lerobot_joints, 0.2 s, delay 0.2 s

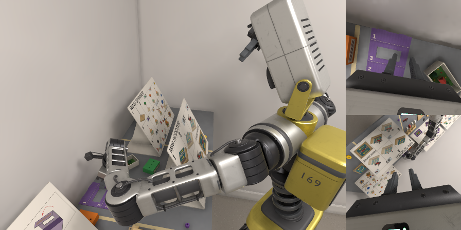R joints 114 51 -53 108 -49 86 56, 310 -99 518, 15 71 -69, -45 67 59, 30. L joints 56 62 -69 86 -124 72 68, 507 429 30, 26 22 -94, 65 -76 0, 34. Torso joints 459. Base. Camera -128 605 710, 66 -56 -50, -63 -77 3
{"right_j1.pos": 114.1, "right_j2.pos": 50.8, "right_j3.pos": -53.4, "right_j4.pos": 107.9, "right_j5.pos": -49.1, "right_j6.pos": 86.2, "right_j7.pos": 55.6, "right_grip.pos": 27, "left_j1.pos": 56.4, "left_j2.pos": 61.7, "left_j3.pos": -69.0, "left_j4.pos": 86.3, "left_j5.pos": -123.5, "left_j6.pos": 71.7, "left_j7.pos": 68.1, "left_grip.pos": 31, "t1.pos": 458.6, "forward.pos": 0.0, "left.pos": 0.0, "turn_left.pos": 0.0}

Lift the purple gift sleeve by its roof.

{"right_j1.pos": 114.1, "right_j2.pos": 50.8, "right_j3.pos": -53.4, "right_j4.pos": 107.9, "right_j5.pos": -49.1, "right_j6.pos": 86.2, "right_j7.pos": 55.5, "right_grip.pos": 27, "left_j1.pos": 55.2, "left_j2.pos": 60.2, "left_j3.pos": -69.5, "left_j4.pos": 84.0, "left_j5.pos": -124.5, "left_j6.pos": 69.9, "left_j7.pos": 68.3, "left_grip.pos": 30, "t1.pos": 458.6, "forward.pos": -0.2, "left.pos": -0.1, "turn_left.pos": 0.0}
